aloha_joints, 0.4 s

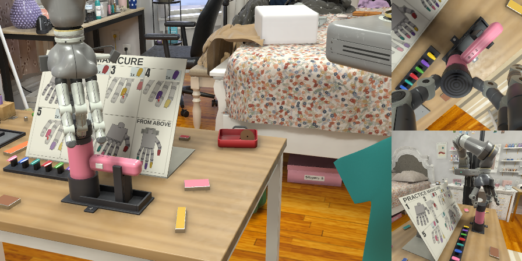R joints -40 70 44 59 -67 77 -110, 414 623 181, 0 0 -100, -98 20 0, 53, tips 0 -39 176, 30 102 174, 0 37 178, -30 106 172. Torso joints 883. Base. Camera -633 968 558, 80 -49 -35, -53 -85 -2
[-0.700, 1.223, 0.764, 1.035, -1.171, 1.352, -1.913, 0.35, 0.000, -0.039, 0.176, 0.030, 0.102, 0.174, 0.000, 0.037, 0.178, -0.030, 0.106, 0.172, 0.883, 0.000, 0.000, 0.000]

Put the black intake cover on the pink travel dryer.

[-0.702, 1.233, 0.761, 1.031, -1.172, 1.343, -1.910, 0.25, 0.000, -0.029, 0.174, 0.030, 0.109, 0.169, 0.000, 0.022, 0.175, -0.030, 0.108, 0.171, 0.883, 0.000, 0.000, 0.000]
